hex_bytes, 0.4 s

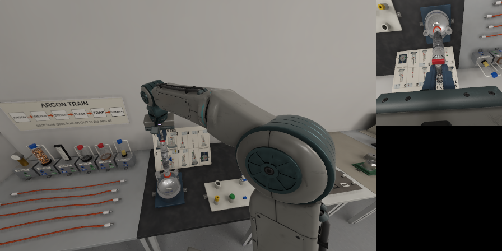R -115 339 446, -5 97 25, -99 -1 -14, 12. Base. Camera 762, 0 53 85, 100 0 0

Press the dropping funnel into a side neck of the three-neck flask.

7FE7FC7EE7FB80C803BDA800800800
